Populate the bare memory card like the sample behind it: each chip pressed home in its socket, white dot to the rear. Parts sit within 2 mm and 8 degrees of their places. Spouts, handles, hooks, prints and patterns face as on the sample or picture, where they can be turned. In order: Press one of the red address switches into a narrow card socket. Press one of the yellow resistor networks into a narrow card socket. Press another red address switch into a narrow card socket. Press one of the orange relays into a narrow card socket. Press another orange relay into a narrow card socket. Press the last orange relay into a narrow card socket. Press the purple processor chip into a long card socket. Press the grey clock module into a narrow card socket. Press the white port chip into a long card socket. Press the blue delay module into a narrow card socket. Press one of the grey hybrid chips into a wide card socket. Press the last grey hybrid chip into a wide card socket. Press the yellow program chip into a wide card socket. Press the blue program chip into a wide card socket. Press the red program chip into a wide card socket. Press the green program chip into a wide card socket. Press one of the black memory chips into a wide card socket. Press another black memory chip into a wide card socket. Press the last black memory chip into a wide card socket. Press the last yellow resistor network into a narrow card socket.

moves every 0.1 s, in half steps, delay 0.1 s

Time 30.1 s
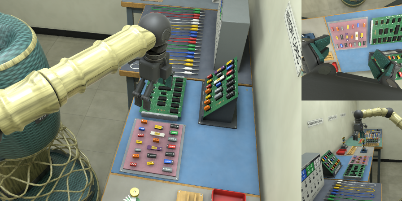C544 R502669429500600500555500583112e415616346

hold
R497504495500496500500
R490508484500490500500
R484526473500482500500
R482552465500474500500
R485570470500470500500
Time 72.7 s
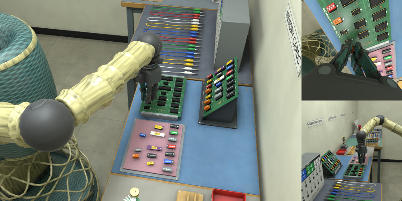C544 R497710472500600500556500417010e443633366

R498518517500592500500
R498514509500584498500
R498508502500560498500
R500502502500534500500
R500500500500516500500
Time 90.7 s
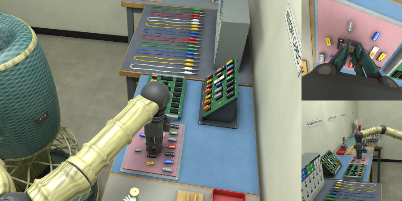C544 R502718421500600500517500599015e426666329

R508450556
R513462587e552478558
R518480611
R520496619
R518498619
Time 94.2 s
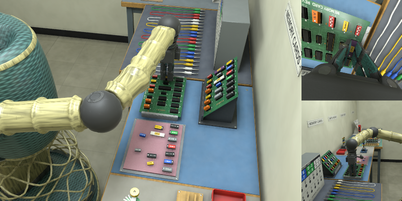C544 R516716511500600500517500599015e465660402

hold
hold
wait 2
R500498500
R500492500
R500486500
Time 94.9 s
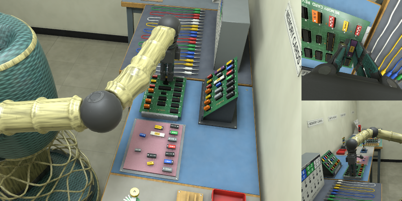C544 R516716511500600500517500599020e465660402

hold
hold
R500500500500500500480
hold
R498500500
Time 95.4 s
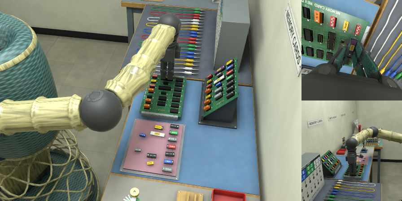C544 R516715511500600500517500599010e465659402

hold
hold
R500506500
R500512500
R500520500
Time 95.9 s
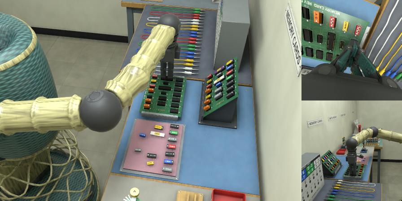C544 R516716511500600500517500599000e465660402

R500526500
R500536500
R500544500
R500546500
R500544500
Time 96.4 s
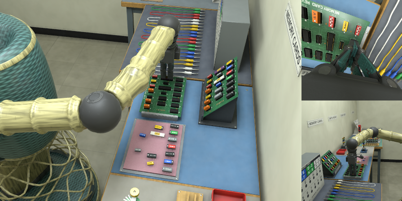C544 R516716511501600501517499598000e466660402

R500528500
R500512500
R500508500
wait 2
R499494496
R495482489
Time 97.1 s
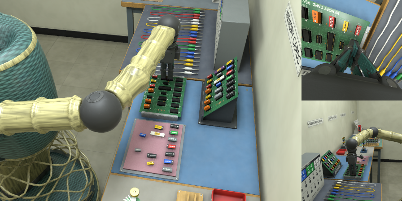C544 R516716511500600500517500599000e465660402

R487472460
R478470429500498500516
R472480402
R467492386
R464498381
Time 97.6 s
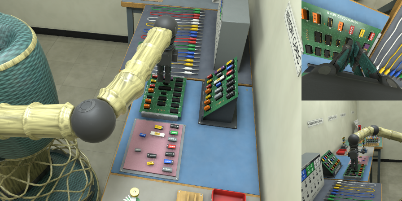C544 R511710494501600500516500599017e459656381

R464498381e455510387
R464500381
R464502381
R463500379
R464498381
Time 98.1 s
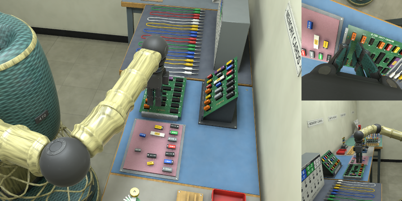C544 R501710461501600500516500599016e444658351

R464500383e428514405
R465500385e425516410
R468500392498498502500e428512422
R471502404e432512433
R477514425
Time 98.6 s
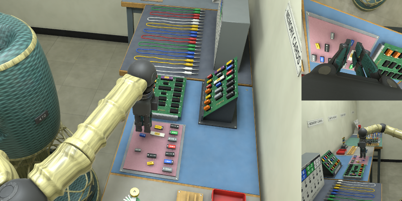C544 R492710432501600500516500599016e427661331

R484524444
R490526465
R495522485
R499514496
R500508500
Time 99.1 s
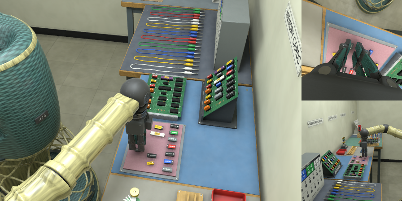C544 R488715419500600500515500599016e417665322

hold
hold
hold
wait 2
R500508500
R500514500
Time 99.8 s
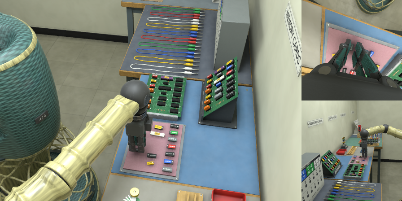C544 R488717419500600500515500599016e417666322

R502516500
R500514500
hold
R500502500500500500484
hold
